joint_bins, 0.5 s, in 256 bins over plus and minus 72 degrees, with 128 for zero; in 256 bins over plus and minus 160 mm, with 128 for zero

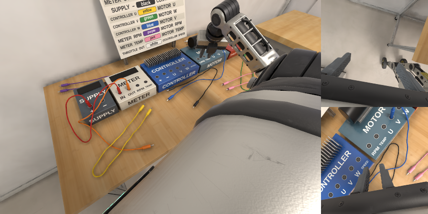R joints -12 55 33 109 42 -98 43, 352 -563 133, 26 -32 -91, -76 -65 1, 25. L joints -25 66 52 127 84 -111 11, 294 429 216, 20 -3 -98, -15 -99 0, 110. Torso joints 476. Base. Head -43 54. Camera 93 -49 479, 43 -39 -81, -68 -73 0

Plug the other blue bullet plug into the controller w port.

146 139 100 120 155 114 166 57 128 128 128 128 128 128 128 255 128 128 128 128 128 128
